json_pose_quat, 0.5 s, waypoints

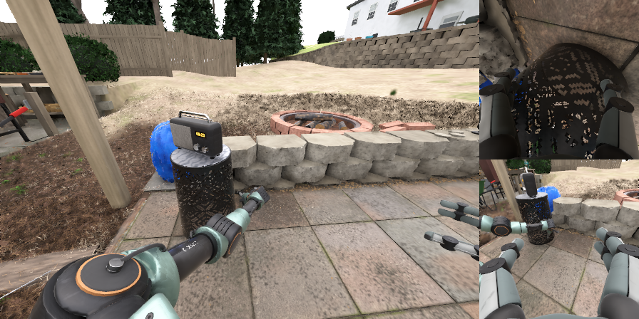R 574 -119 528, 27 94 -21, 96 -27 0, 113, tips 0 -65 146, 12 64 147, -12 65 147. L 647 516 126, 7 67 -74, -65 -53 -55, 126, tips 0 75 145, 12 -74 147, -12 -74 146. Head 40 28. Camera 123 59 803, 67 57 -47, 64 -77 0
{"right": {"position": [0.574, -0.119, 0.528], "rotation": [0.378, -0.621, -0.469, -0.501], "gripper": 0.113, "thumb": [0.000, -0.065, 0.146], "index": [0.012, 0.064, 0.147], "middle": [-0.012, 0.065, 0.147]}, "left": {"position": [0.647, 0.516, 0.126], "rotation": [0.350, -0.870, 0.334, 0.093], "gripper": 0.126, "thumb": [0.000, 0.075, 0.145], "index": [0.012, -0.074, 0.147], "middle": [-0.012, -0.074, 0.146]}, "head": [0.698, 0.489]}

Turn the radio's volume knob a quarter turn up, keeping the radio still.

{"right": {"position": [0.574, -0.120, 0.528], "index": [0.012, 0.065, 0.147]}, "left": {"position": [0.634, 0.537, 0.126], "rotation": [0.349, -0.874, 0.323, 0.099], "thumb": [0.000, 0.076, 0.145], "index": [0.012, -0.074, 0.146]}}
